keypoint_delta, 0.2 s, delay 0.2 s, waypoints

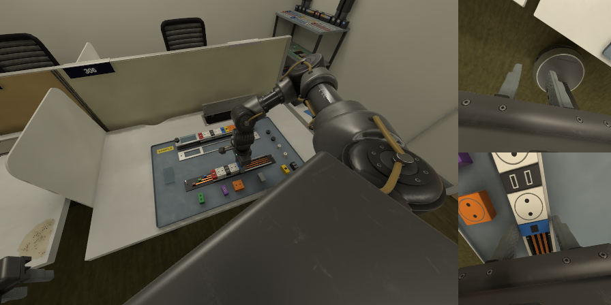R 54 641 407, 0 100 0, -34 0 94, 56. L -465 480 -31, 0 100 0, 81 0 59, 42. Base. Head -36 53. Camera 687, 0 80 60, 100 0 0

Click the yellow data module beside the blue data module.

R500489501499500498500501498 L500500501500501498500500499 B500500500
